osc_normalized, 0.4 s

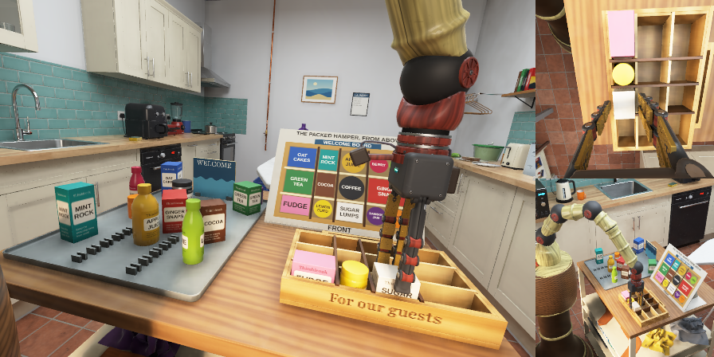R 433 -484 80, 0 0 -100, 100 2 0, 55. Base. Camera 39 -360 288, 95 22 -22, 24 -97 7

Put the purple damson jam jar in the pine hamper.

[0.186, 0.162, 0.328, -0.020, -0.009, 0.161, 0.09, 0.000, 0.000, 0.000]
